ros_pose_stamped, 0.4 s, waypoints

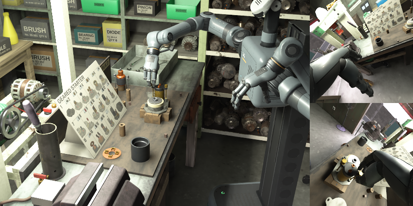R 543 -176 963, 2 4 -100, 32 95 4, 19, tips 17 29 123, 25 65 125, 6 65 124, -13 40 67. L 248 422 1176, 0 1 -100, -100 0 0, 96, tips 17 13 122, 29 -106 123, 6 -107 125, -18 -107 121. Base. Camera 676 1584 1848, -7 -87 -49, -100 8 -1
right_pose: {position: {x: 0.5428, y: -0.1758, z: 0.9626}, orientation: {x: 0.163, y: 0.986, z: 0.020, w: 0.007}}
right_gripper: {position: 0.0192}
right_thumb: {thumb_x: 0.0173, thumb_y: 0.0292, thumb_z: 0.1234}
right_index: {index_x: 0.0251, index_y: 0.0647, index_z: 0.1246}
right_middle: {middle_x: 0.0056, middle_y: 0.0651, middle_z: 0.1242}
right_ring: {ring_x: -0.0131, ring_y: 0.0402, ring_z: 0.0667}
left_pose: {position: {x: 0.2482, y: 0.4224, z: 1.1757}, orientation: {x: -0.707, y: 0.707, z: 0.004, w: 0.001}}
left_gripper: {position: 0.0960}
left_thumb: {thumb_x: 0.0169, thumb_y: 0.0127, thumb_z: 0.1220}
left_index: {index_x: 0.0291, index_y: -0.1060, index_z: 0.1235}
left_middle: {middle_x: 0.0056, middle_y: -0.1069, middle_z: 0.1246}
left_ring: {ring_x: -0.0180, ring_y: -0.1070, ring_z: 0.1210}
base: {forward: 0.0000, left: 0.0000, turn_left: 0.000}

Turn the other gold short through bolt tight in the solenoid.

right_pose: {position: {x: 0.5437, y: -0.1759, z: 0.9626}, orientation: {x: -0.087, y: 0.996, z: 0.023, w: 0.003}}
right_gripper: {position: 0.0201}
right_thumb: {thumb_x: 0.0171, thumb_y: 0.0289, thumb_z: 0.1234}
right_index: {index_x: 0.0248, index_y: 0.0652, index_z: 0.1247}
right_middle: {middle_x: 0.0056, middle_y: 0.0653, middle_z: 0.1245}
right_ring: {ring_x: -0.0131, ring_y: 0.0402, ring_z: 0.0668}
left_pose: {position: {x: 0.2484, y: 0.4224, z: 1.1756}, orientation: {x: -0.707, y: 0.707, z: 0.004, w: 0.001}}
